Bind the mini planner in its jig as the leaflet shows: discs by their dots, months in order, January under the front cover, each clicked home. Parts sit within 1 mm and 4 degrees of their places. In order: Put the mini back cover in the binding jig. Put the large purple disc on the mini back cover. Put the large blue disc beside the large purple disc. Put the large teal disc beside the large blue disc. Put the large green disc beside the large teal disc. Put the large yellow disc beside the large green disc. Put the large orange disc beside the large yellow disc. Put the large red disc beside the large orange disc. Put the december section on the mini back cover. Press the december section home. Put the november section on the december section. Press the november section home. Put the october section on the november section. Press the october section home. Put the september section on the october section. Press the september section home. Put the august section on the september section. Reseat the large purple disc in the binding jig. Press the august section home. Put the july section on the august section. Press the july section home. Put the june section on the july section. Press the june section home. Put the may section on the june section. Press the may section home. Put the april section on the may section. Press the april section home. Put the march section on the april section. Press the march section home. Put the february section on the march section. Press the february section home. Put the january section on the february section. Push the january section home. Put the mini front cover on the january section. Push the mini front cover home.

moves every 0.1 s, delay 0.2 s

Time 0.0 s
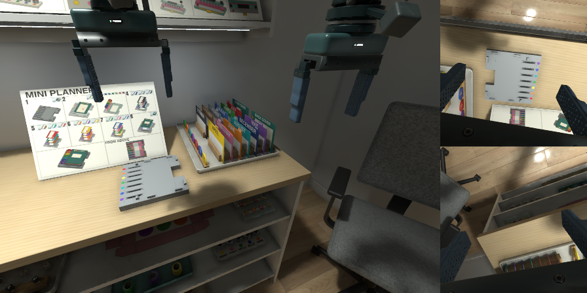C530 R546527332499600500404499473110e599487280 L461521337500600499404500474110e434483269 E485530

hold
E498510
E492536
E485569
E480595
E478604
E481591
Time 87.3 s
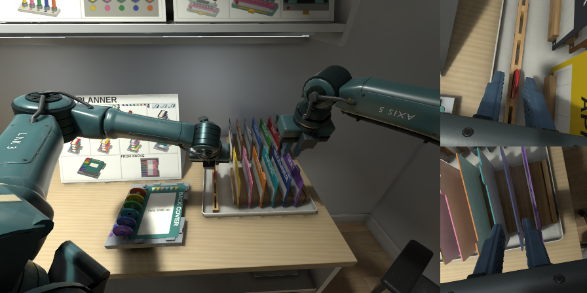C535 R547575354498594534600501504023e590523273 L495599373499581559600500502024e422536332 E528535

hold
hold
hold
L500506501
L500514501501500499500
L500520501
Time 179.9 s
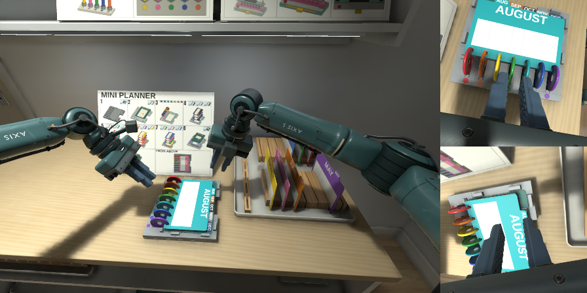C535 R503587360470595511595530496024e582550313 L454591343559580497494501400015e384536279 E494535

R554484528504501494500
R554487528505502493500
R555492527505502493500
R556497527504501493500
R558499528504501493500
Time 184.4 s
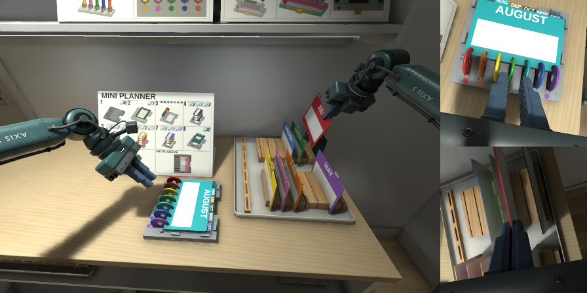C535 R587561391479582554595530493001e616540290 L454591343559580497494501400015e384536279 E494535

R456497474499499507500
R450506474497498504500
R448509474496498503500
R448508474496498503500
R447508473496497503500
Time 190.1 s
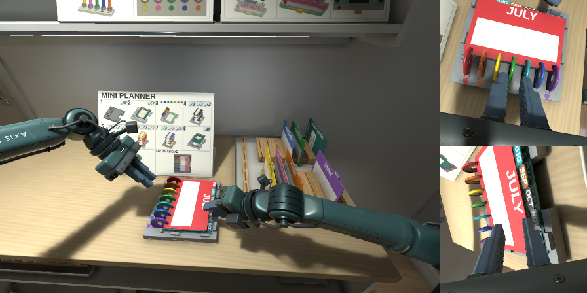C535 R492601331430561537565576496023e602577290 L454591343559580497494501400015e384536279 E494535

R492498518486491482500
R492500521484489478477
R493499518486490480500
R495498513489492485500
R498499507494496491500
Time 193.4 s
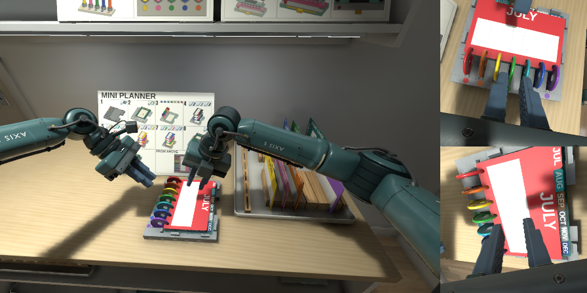C535 R487592344465593508594535496024e577555313 L454591343559580497494501400015e384536279 E494535

R559478505506502491500
R560482505506501491500
R562487505506501490500e538484480
R564492505507502489500
R563496505507502489500
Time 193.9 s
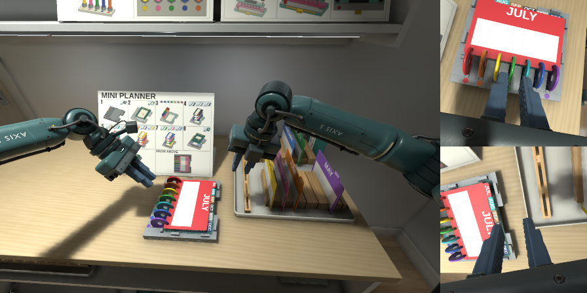C535 R519581347481596520598520496024e598546305 L454591343559580497494501400015e384536279 E494535

R559499505507502489500
R552499505506502490500
R537499503504501493500
R522499502502501496500
R509500501
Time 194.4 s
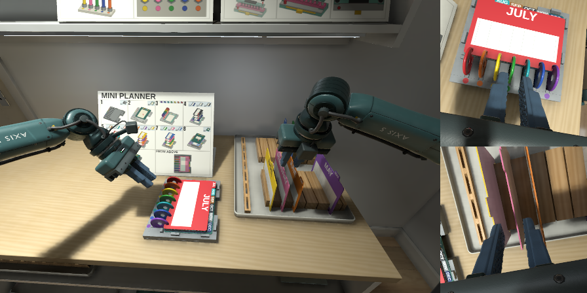C535 R551579349500595533600502494024e614543292 L454591343559580497494501400015e384536279 E494535

hold
hold
R500507500501500500500
R501514500
R501519500
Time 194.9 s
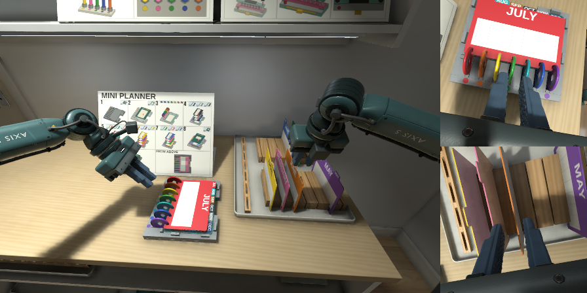C535 R554579350502594534600500494024e615544291 L454592343559580497494501400015e384536279 E494535

R500521500500499500500
R500522499
R500520500
R500514500
R500507500
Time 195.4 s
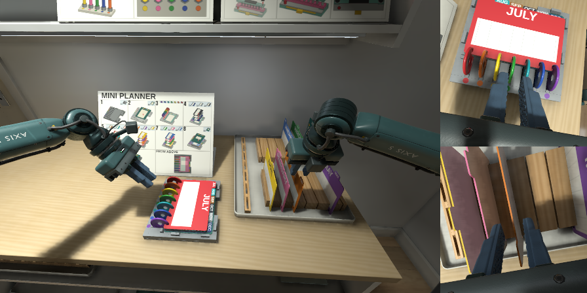C535 R555590349502594534600500495024e616548289 L454591343559580497494501400015e384536279 E494535

R500503500
hold
hold
R500500500500500500476
hold
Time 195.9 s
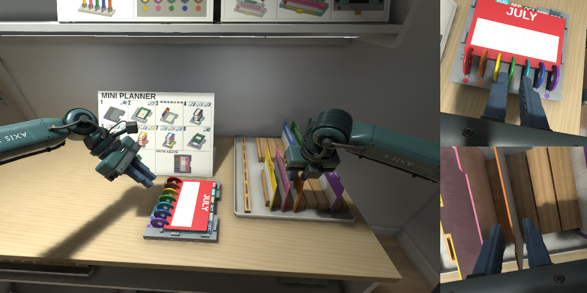C535 R555593350502594534600500495024e616548289 L454591343559580497494501400015e384536279 E494535

hold
hold
hold
hold
hold
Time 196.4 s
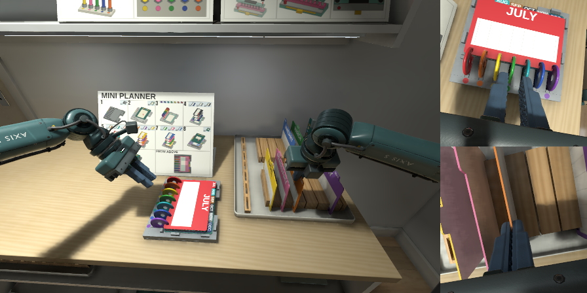C535 R555593350502594534600500494001e616548289 L454592343559580497494501400015e384536279 E494535

hold
R499490500
R499479500500500500500
R498466499500500499500
R496457498500500498500e494482509
R494449495500500496500
R490446493500500495500
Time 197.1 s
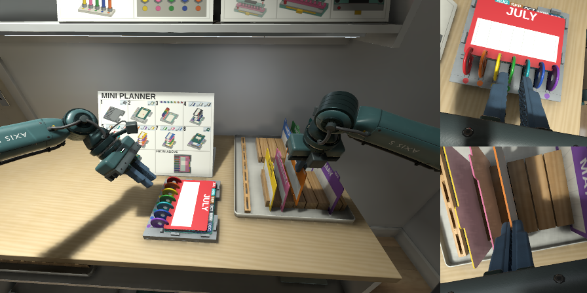C535 R554579349504594534600498494001e614544292 L454592343559580497494501400015e384536279 E494535

R482451491499500498500e484476516
R474462490500500504500e485479513
R466485490501500513500e495496505
R460507490501500522500
R456520490501500527500
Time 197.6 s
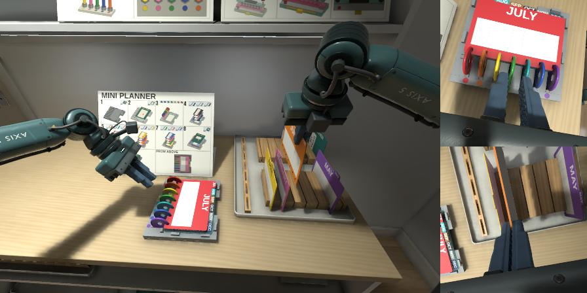C535 R540558344495594535600508494001e607534299 L454591343559580497494501400015e384536279 E494535

R454526490501500530500
R452529490502500531500
R452530490502500531500
R451530489502500531500
R451530489502500531500
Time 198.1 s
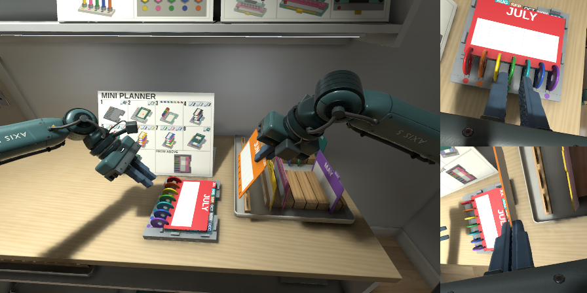C535 R517571339452579537584554495001e611549294 L454591343559580497494501400015e384536279 E494535

R451531489502499531500e495540489
R453532489502499530500e490545488
R460532490502500528500e488549484
R469530491502500525500e487548480
R482523494501500518500e490535481
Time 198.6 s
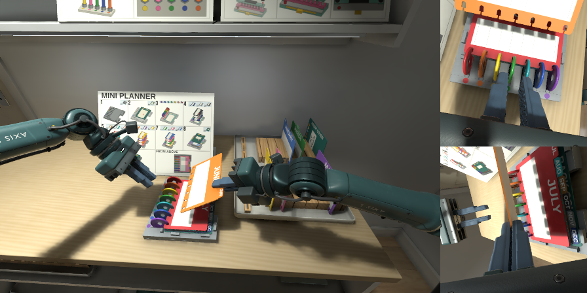C535 R492587333417541538543590497001e608572287 L454591343559580497494501400015e384536279 E494535

R492515496501500511500
R497508498
hold
R500500500500500500500
hold
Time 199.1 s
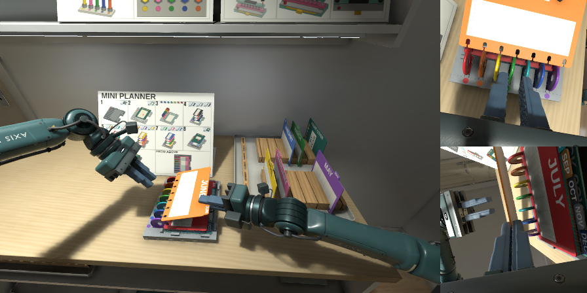C535 R487595332411525539526597498001e605583281 L454592343559580497494501400015e384536279 E494535

hold
R501502500
R501504501
R501505501
R500506500
R500510500
R500513500
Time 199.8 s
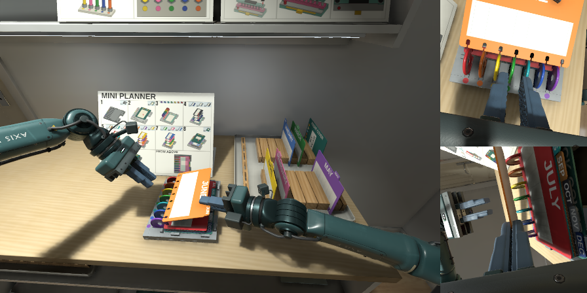C535 R488597332411525539526597498001e605583281 L454592343559580497494501400015e384536279 E494535

R500513500
R500512499
R500507499
R500503500500500500522
hold
